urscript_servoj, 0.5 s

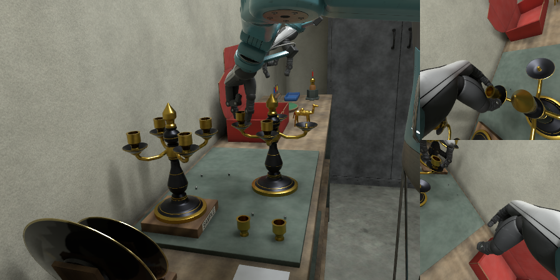R joints 126 75 -114 121 80 -57 31, 470 -302 263, 0 0 -100, 95 32 0, 28, tips 15 17 124, 15 76 125, 6 44 74. L joints 107 21 -106 99 69 -50 52, 512 -14 202, -1 0 -100, -78 62 1, 17, tips 15 -24 124, 15 -70 125, 6 -43 71. Torso joints 317. Camera 288 810 408, 34 -89 -30, -94 -33 -8
servoj([2.1957, 1.3089, -1.9936, 2.1119, 1.4024, -0.9923, 0.5402]) # right
rq_move(181) # right
set_thumb([0.015, 0.017, 0.124]) # right
set_index([0.015, 0.076, 0.125]) # right
set_middle([0.006, 0.044, 0.074]) # right
servoj([1.8608, 0.3605, -1.8449, 1.7364, 1.1999, -0.8704, 0.9013]) # left
rq_move(209) # left
set_thumb([0.015, -0.024, 0.124]) # left
set_index([0.015, -0.070, 0.125]) # left
set_middle([0.006, -0.043, 0.071]) # left
set_torso([0.317])

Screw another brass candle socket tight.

servoj([2.1902, 1.3084, -1.9971, 2.1111, 1.3972, -0.9863, 0.5417]) # right
set_index([0.015, 0.077, 0.125]) # right
set_middle([0.006, 0.044, 0.073]) # right
servoj([1.8291, 0.0915, -1.7991, 1.6236, 1.0781, -1.5284, 1.8911]) # left
rq_move(210) # left
set_thumb([0.016, -0.024, 0.124]) # left
set_index([0.015, -0.069, 0.125]) # left
set_middle([0.006, -0.043, 0.074]) # left
set_torso([0.319])
